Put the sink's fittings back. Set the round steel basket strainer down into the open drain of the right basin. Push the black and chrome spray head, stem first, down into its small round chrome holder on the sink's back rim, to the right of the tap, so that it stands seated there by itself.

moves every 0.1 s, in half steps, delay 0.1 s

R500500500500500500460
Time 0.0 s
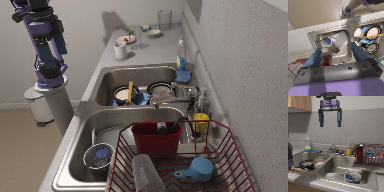C534 R424569414500600500504500600094e385525468

R505502504500500500460
R517506507501502498460
R535510515499506497500
R555518525497510495460
R573524535497512495479
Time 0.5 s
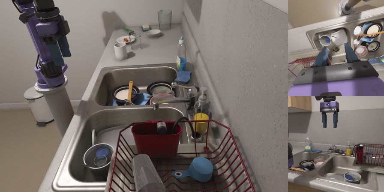C534 R429571417501600499507501600054e386525468

R588528542498514493500
R593530544498516493500
R595530544498516493500
R595528544496516492500
R593530544497516491500
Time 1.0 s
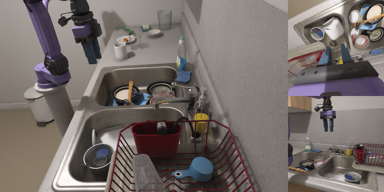C534 R454579428507600496521502598033e394525470

R593530544499516491500
R595530544498516493500
R593530544498516493500
R593530544497516491500
R594528542497514491500
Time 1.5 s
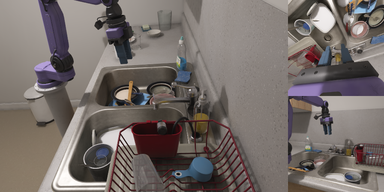C534 R480587440512599492536503593033e409526471

R594528542498514493500
R593530544498516493500
R593530544497516491500
R594530542497516491500
R594530542498516493500
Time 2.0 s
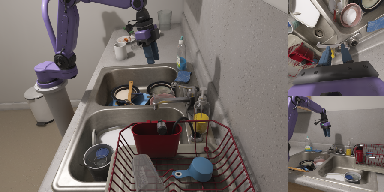C534 R506596452518598487550503587033e428531474

R593530544498516493500
R593530544497516491500
R591534539497514491500
R586544533498512493500
R573556521499510496500
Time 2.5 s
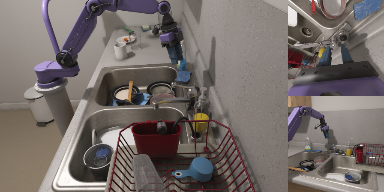C534 R531605463522596482562501579033e450543480

R558568508499508496500
R539566495
R523554493499502497500
R511532491
R505514497
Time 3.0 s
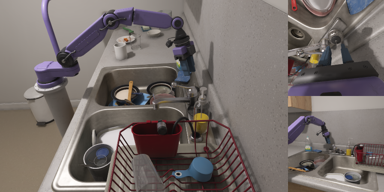C534 R543621465523595480566500575033e463558482

hold
hold
R501500498
R501506496
R506514494
R512528489
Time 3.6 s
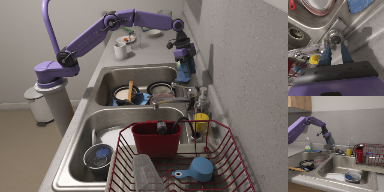C534 R544622464523595480566500575033e463560481

R517540484
R517542484
R514540488
R511534491
R508528494
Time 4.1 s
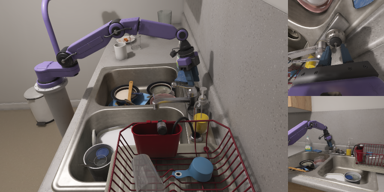C534 R547632460523595480566500575033e468568479

R505518497
R503508499
hold
hold
R500500500500500500467
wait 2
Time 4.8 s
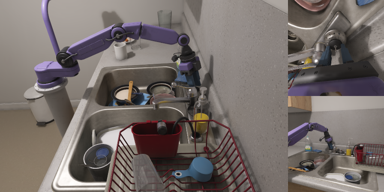C534 R549636459523595480566500575033e469572479

hold
hold
hold
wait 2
R499490502
R499476502
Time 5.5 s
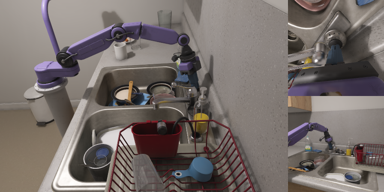C534 R549636459523595479566500575002e469572479

R499450504
R494432505
R486418504
R475414501
R456416495
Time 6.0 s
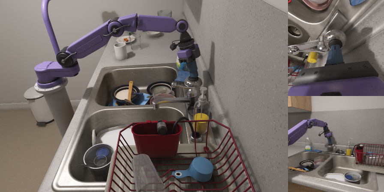C534 R546619460524595479566500575002e467566479

R439420487
R428428476
R425438466
R424454449
R426472435
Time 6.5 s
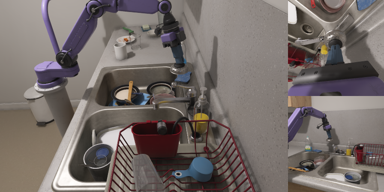C534 R529600454524595480566500575002e450544478

R432488422
R436498417
R437504413
R438504416
R438504416
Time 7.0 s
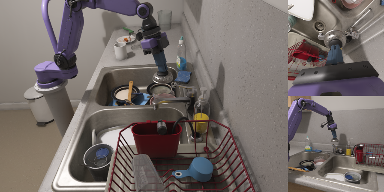C534 R510598432524595480566500575002e435535469

R439504414
R439504414
R440510416
R448532425
R458560439
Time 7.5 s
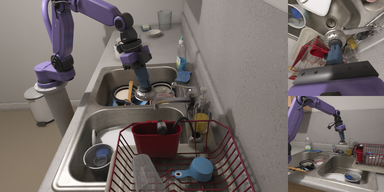C534 R493600409524595480566500575002e426532459

R478584464
R496598486
R504604495
R505604497
R505604497
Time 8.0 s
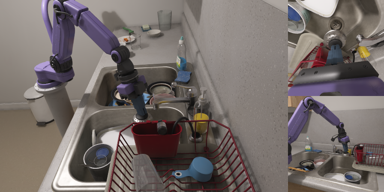C534 R490625402523595480566500575002e429536450

R505604497
R508604496
R510600495
R520592489
R528586484
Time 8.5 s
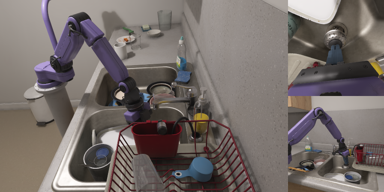C534 R492654401523595480566500575002e441549442

R533578483
R533566483
R523554488
R511542493
R505522497
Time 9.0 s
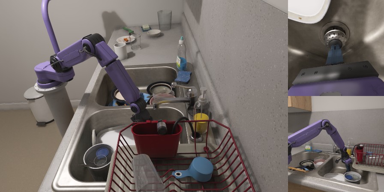C534 R499673397523595480566500575002e451566435

R503508499
hold
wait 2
R500502500
R500506500
R500510500
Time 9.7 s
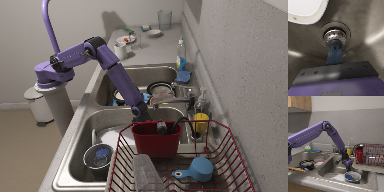C534 R500675397523595480566500575002e452569435

R500512500
R500512500
R500510500
R500510500
R500512500
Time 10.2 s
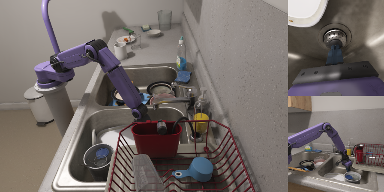C534 R500678397523595480566500575002e452572434

R500512500
R500510500
R500510500
R500512500
R500512500
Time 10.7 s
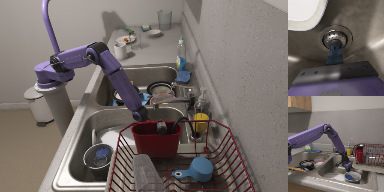C534 R500681397523595480566500575002e453574433

R500510500
R500510500
R500510500
R500506500
hold
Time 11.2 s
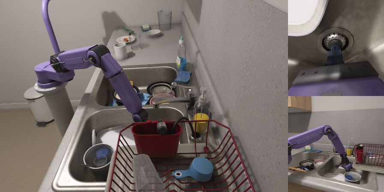C534 R500684397523595480566500575002e454576433

hold
R500500500
hold
hold
hold
R500500500500500500521
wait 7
R500490500
R498476499
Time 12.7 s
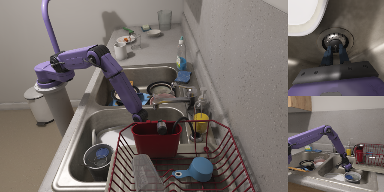C534 R500684397523595480566500575023e454576433

R495454503
R487432507
R477414514
R469406518
R469400518
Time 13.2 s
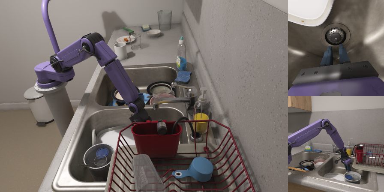C534 R497669398524595479566500575023e449563436

R472396516
R480396511
R486396504
R491392503
R495392503500498500500
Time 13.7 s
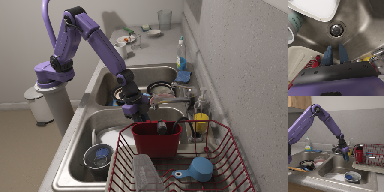C534 R490641402523595479566500575023e436543445

R505394506497496495500
R517398507493494489500
R534418513489490482500
R550440515485488474500
R558458516482486471500
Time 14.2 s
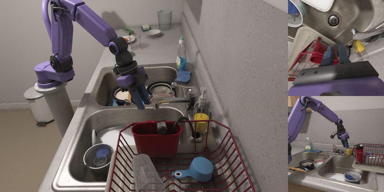C534 R493613404532592476562499578023e426533454

R558470516482486471500
R557472518482484469500
R557472518482484469500
R557472518482486469500
R557474518482486471500
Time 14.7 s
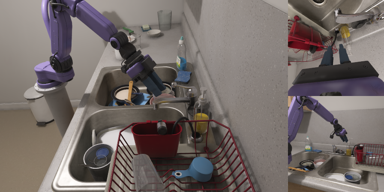C534 R509604408559574468550497587023e424531458

R555480513485486474500
R553486510486488477500
R555500505489490480500
R562522496493494487500
R558536489496496492500
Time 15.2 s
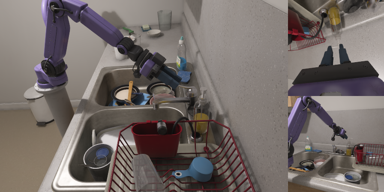C534 R525600411578553467539500592023e426535451

R545536489
R527526487
R514512496
hold
hold
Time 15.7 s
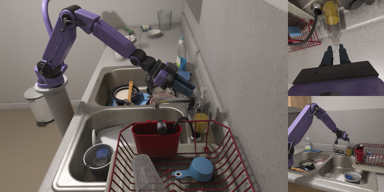C534 R535607409580550468537500593023e435544447

hold
R510506495500500500526
R522514490
R536524486
R545528483
R541528483
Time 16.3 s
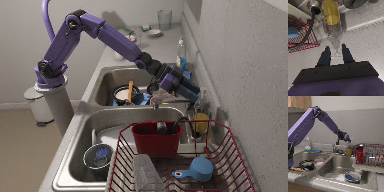C534 R541611406580550468537500593049e439548446

R533520487
R519512491
hold
R503500499
hold
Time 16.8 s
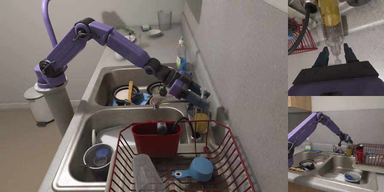C534 R547614404580550468537500593049e445555444

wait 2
R498500499500500500460
R498500499500500500460
R500500500500500500460
R499504502500500500469
hold
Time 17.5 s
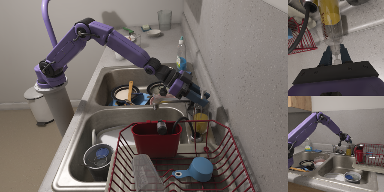C534 R547614404580550468537500593029e445555444

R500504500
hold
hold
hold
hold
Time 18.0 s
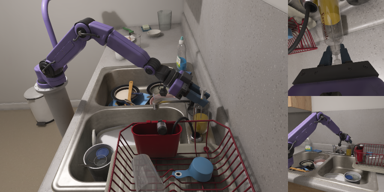C534 R547614404580550467537500593029e445555444

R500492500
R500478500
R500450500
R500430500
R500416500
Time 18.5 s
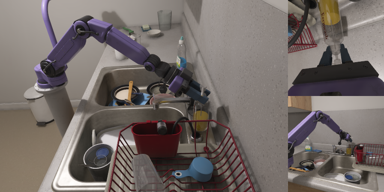C534 R547609404580550468537500593030e444552445

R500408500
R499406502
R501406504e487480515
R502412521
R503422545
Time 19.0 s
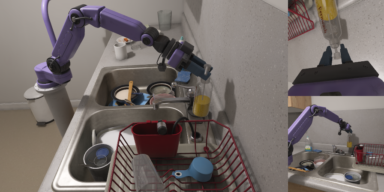C534 R547585404580550468537500593029e441544451

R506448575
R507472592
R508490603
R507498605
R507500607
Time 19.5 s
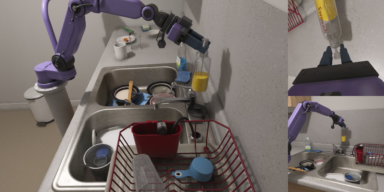C534 R548572425580550468537500593028e439538465

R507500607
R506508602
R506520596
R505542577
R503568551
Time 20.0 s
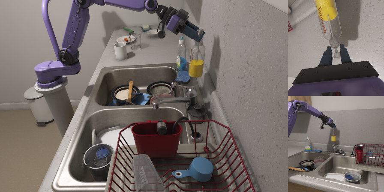C534 R550574453581550468537500593028e439536485

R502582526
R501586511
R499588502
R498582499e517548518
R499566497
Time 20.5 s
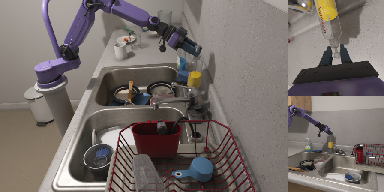C534 R551596461581550468537500593028e444544495

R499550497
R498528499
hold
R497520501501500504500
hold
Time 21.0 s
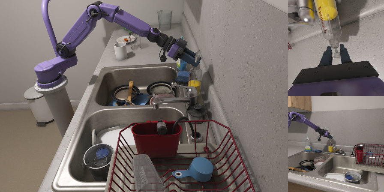C534 R551605460581548467537500593028e445552498

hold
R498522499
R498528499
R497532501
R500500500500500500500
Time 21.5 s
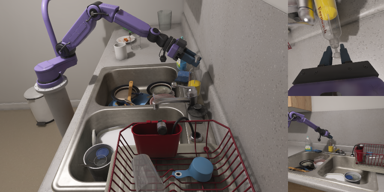C534 R551605460581548468537500593028e445552498

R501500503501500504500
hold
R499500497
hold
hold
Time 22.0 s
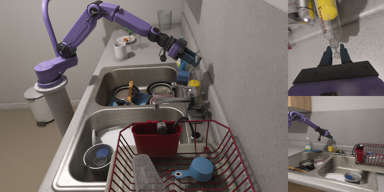C534 R551605460581549468537500593028e446551497

R500500500499500502522
R498502499
hold
R499500502
hold
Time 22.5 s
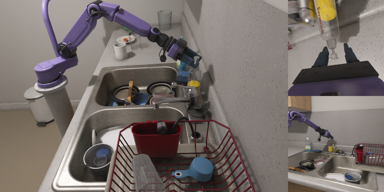C534 R551605460581550468537500593050e446550497

hold
R500504500
R500508500
R499514497
R497516497
